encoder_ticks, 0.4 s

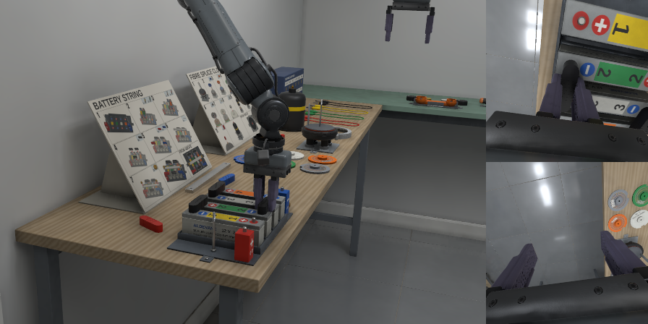R joints 118 -3 -124 118 -47 10 -153, 320 18 423, 0 0 -100, 0 100 0, 94. L joints -37 46 -83 92 40 -36 59, -195 247 77, -1 0 -100, -1 100 0, 19. Torso joints 769. Base. Camera -1301 -91 516, 90 32 -29, 34 -94 3
3390,2010,642,3395,1513,2159,307,94,1626,2569,1103,3095,2503,1643,2715,19,769,0,0,2048

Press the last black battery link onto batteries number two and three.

3389,2009,641,3395,1514,2157,306,94,1624,2568,1100,3096,2514,1644,2708,31,769,0,0,2048
